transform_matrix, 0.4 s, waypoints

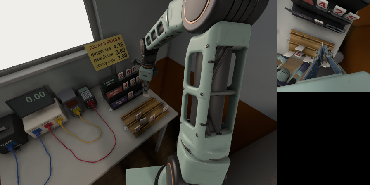R 502 38 116, 1 0 -100, 93 -37 1, 4. Base. Head -5 48. Camera -2 128 665, 67 -6 -74, -9 -100 0
matrix: 0.373 0.928 0.008 0.502 0.928 -0.373 -0.003 0.038 0.000 0.008 -1.000 0.116; gripper: 0.004
base: 0.000 0.000 0.000
head: -0.090 0.839

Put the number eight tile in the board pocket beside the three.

matrix: 0.886 0.464 0.005 0.523 0.465 -0.886 0.001 0.050 0.005 0.002 -1.000 0.112; gripper: 0.000
